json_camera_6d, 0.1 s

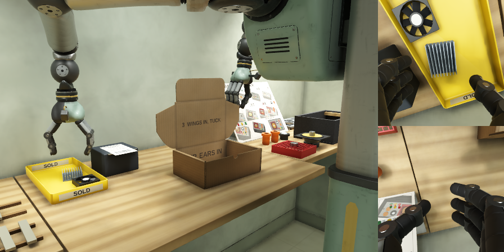R 204 -90 1167, -12 99 10, -79 -4 -61, 27, tips 0 -24 145, 23 21 146, 0 21 146, -23 22 147. L -359 69 864, -1 98 19, -98 4 -21, 80, tips 0 50 145, 23 -48 147, 0 -48 147, -23 -48 147. Base. Camera 321, 0 -98 -19
{"right": {"position": [0.204, -0.090, 1.167], "rotation": [0.600, 0.155, -0.785, -0.790, -0.037, -0.612], "gripper": 0.027, "thumb": [0.000, -0.024, 0.145], "index": [0.023, 0.021, 0.146], "middle": [0.000, 0.021, 0.146], "ring": [-0.023, 0.022, 0.147]}, "left": {"position": [-0.359, 0.069, 0.864], "rotation": [0.215, 0.187, -0.958, -0.977, 0.035, -0.212], "gripper": 0.080, "thumb": [0.000, 0.050, 0.145], "index": [0.023, -0.048, 0.147], "middle": [0.000, -0.048, 0.147], "ring": [-0.023, -0.048, 0.147]}, "base": [0.000, 0.000, 0.000]}

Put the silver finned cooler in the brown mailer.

{"right": {"position": [0.204, -0.090, 1.166], "rotation": [0.600, 0.156, -0.785, -0.790, -0.037, -0.612], "gripper": 0.028, "thumb": [0.000, -0.024, 0.145], "index": [0.023, 0.022, 0.146], "middle": [0.000, 0.022, 0.147], "ring": [-0.023, 0.022, 0.147]}, "left": {"position": [-0.355, 0.074, 0.867], "rotation": [0.421, 0.173, -0.890, -0.907, 0.074, -0.415], "gripper": 0.081, "thumb": [0.000, 0.050, 0.145], "index": [0.023, -0.047, 0.147], "middle": [0.000, -0.049, 0.147], "ring": [-0.023, -0.047, 0.147]}, "base": [0.000, 0.000, 0.000]}
